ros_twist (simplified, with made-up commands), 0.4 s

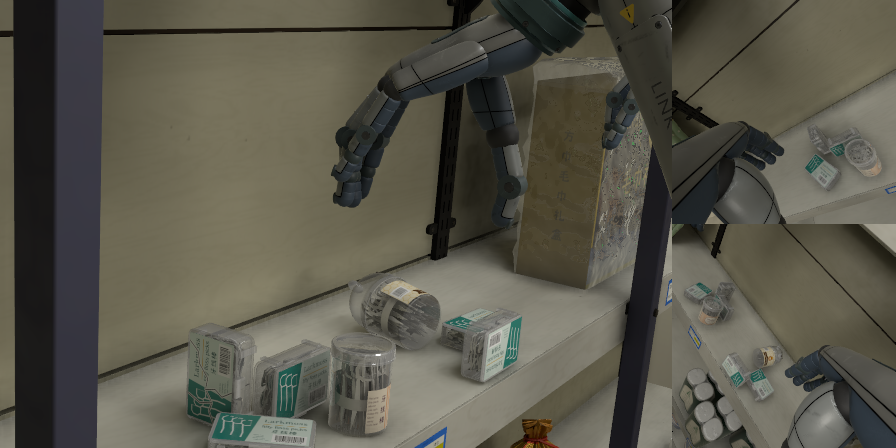R 287 -83 234, 0 0 -100, 99 17 0, 93, tips 15 -10 122, 21 103 119, 4 105 123, -13 105 119, -28 101 98. L 410 282 226, 1 2 -100, -100 -9 -1, 90, tips 15 5 122, 21 -100 120, 4 -100 123, -12 -100 119, -28 -99 100. Camera 192 964 377, 38 -90 -24, -91 -40 7

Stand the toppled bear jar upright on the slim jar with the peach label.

right_twist: {linear: {x: 0.000, y: 0.000, z: 0.000}, angular: {x: 0.00, y: 0.00, z: 0.00}}
right_gripper: {position: 0.093}
right_thumb: {thumb_x: 0.000, thumb_y: 0.000, thumb_z: 0.000}
right_index: {index_x: 0.000, index_y: 0.000, index_z: 0.000}
right_middle: {middle_x: 0.000, middle_y: 0.000, middle_z: 0.000}
right_ring: {ring_x: 0.000, ring_y: 0.000, ring_z: 0.000}
right_little: {little_x: 0.000, little_y: 0.000, little_z: 0.000}
left_twist: {linear: {x: 0.046, y: -0.097, z: -0.056}, angular: {x: 0.06, y: -0.07, z: -0.62}}
left_gripper: {position: 0.080}
left_thumb: {thumb_x: 0.000, thumb_y: -0.030, thumb_z: 0.003}
left_index: {index_x: 0.000, index_y: 0.004, index_z: 0.002}
left_middle: {middle_x: 0.000, middle_y: 0.007, middle_z: 0.000}
left_ring: {ring_x: 0.000, ring_y: 0.000, ring_z: 0.000}
left_little: {little_x: 0.000, little_y: 0.003, little_z: 0.001}
